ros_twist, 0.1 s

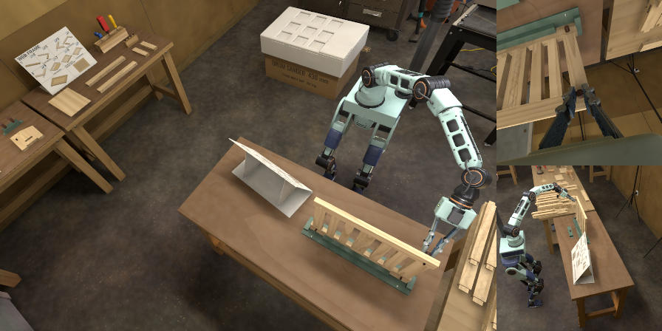R 693 468 308, 71 0 -71, 0 100 0, 17. Base. Camera 1233 221 1353, -40 -39 -83, -57 81 -11

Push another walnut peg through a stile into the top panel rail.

twist: {linear: {x: 0.027, y: -0.001, z: 0.005}, angular: {x: 0.00, y: 0.00, z: 0.00}}
gripper: {position: 0.000}
cmd_vel: {linear: {x: 0.000, y: 0.000}, angular: {z: 0.00}}
